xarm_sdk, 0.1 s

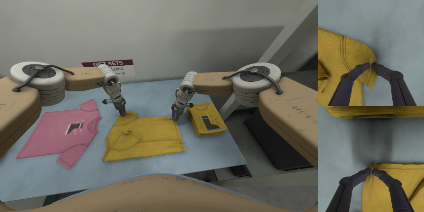R 461 -93 27, 3 14 -99, -99 -12 -5, 0, tips 0 -8 146, 0 9 146. L 488 231 36, 3 0 -100, 99 13 3, 0, tips 0 8 146, 0 -8 146. Base. Head 0 52. Camera 96 1 619, 61 0 -79, 0 -100 0
right.set_servo_cartesian([460.7, -93.4, 27.3, -177.3, 7.8, -82.5])
right.set_gripper_position(0)
right.move_thumb(0.0, -7.6, 146.4)
right.move_index(0.0, 8.7, 146.4)
left.set_servo_cartesian([487.9, 231.3, 36.4, 178.5, 0.1, 97.2])
left.set_gripper_position(0)
left.move_thumb(0.0, 8.1, 145.7)
left.move_index(0.0, -8.2, 146.4)
base.move(0.0, 0.0, 0.0)
head.move(0.1, 52.0)

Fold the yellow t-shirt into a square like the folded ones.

right.set_servo_cartesian([456.6, -93.7, 38.8, -174.8, 8.0, -82.1])
right.set_gripper_position(1)
right.move_thumb(0.0, 20.3, 129.6)
right.move_index(0.0, -27.4, 122.5)
left.set_servo_cartesian([478.7, 230.5, 56.9, 177.6, 0.3, 97.2])
left.set_gripper_position(3)
left.move_thumb(0.0, -17.8, 130.9)
left.move_index(0.0, 27.0, 122.5)
